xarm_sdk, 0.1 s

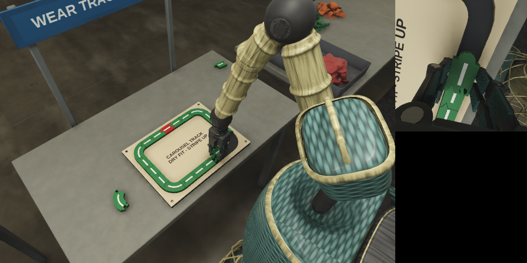R 492 -171 65, 0 -1 -100, -100 6 0, 43. Base. Camera 83 425 1090, 42 -47 -78, -75 -67 0
arm.set_servo_cartesian([492.0, -170.9, 65.3, -179.9, -0.3, -93.5])
arm.set_gripper_position(324)
base.move(0.0, 0.0, 0.0)

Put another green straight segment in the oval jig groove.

arm.set_servo_cartesian([489.9, -168.0, 62.2, -179.9, -0.3, -96.0])
arm.set_gripper_position(257)
base.move(0.2, 0.0, 0.0)
